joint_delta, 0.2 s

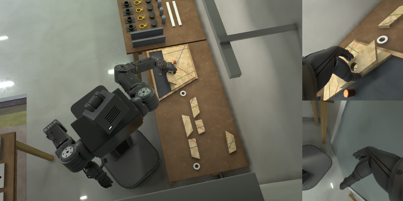R joints -60 4 -2 136 -1 -58 5, 128 -197 93, -32 0 -95, 95 0 -32, 81, tips 13 -10 103, 18 89 104, 3 90 105, -11 90 102, -24 88 86. L joints -62 1 63 81 91 -32 -44, -139 575 91, 0 -1 -100, -50 -87 0, 43, tips 13 -10 105, 19 -66 105, 5 -66 105, -8 -36 47, -18 -35 43. Torso joints 927. Base. Camera 433 -44 1645, -30 23 -93, 66 76 -3

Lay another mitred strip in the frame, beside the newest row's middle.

R500500500501500499500500i500500500m500500500r500500500 L532525587343612409303486t503463489i499519496m500519494r500499499l500500500 B500500500
